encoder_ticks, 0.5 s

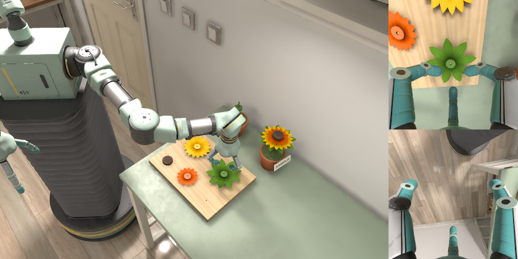R joints 100 6 -75 90 -129 134 127, 451 43 302, 0 0 -100, 0 100 0, 142, tips 0 -82 147, 71 41 147, -71 41 147. L joints 84 31 95 72 61 104 20, 307 710 97, 0 0 -100, -91 42 0, 47, tips 0 31 132, 27 -15 132, -27 -16 132. Torso joints 366. Base. Camera 986 568 1066, -66 2 -75, 3 100 0
3185,2112,1191,3067,576,3568,3495,142,0,-82,147,71,41,147,-71,41,147,3004,2402,3132,2862,2747,3235,2272,47,0,31,132,27,-15,132,-27,-16,132,366,0,0,2048

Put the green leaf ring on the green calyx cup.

3185,2112,1191,3067,576,3568,3495,142,0,-82,147,71,41,147,-71,41,147,2959,2390,3153,2843,2795,3215,2306,47,0,32,132,27,-15,132,-27,-16,132,366,0,0,2048
